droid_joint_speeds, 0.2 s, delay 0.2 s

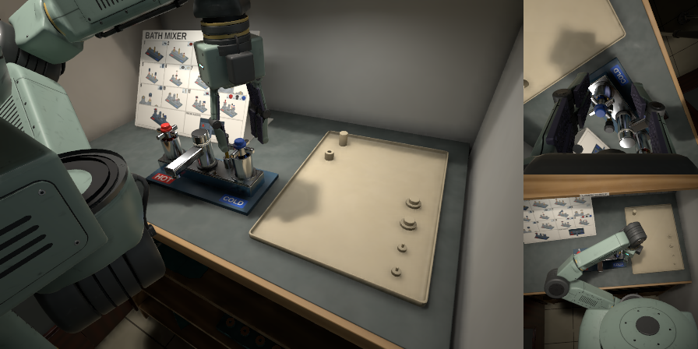R joints -78 113 49 128 46 104 -128, 492 14 177, 0 1 -100, -90 43 0, 53. Torso joints 582. Base. Camera 190 -288 403, 61 53 -59, 61 -79 -9

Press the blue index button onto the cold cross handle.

[0.24, 0.05, -0.19, 0.11, -0.19, -0.03, -0.43, 0.25, 0.000, 0.000, 0.000, 0.00]
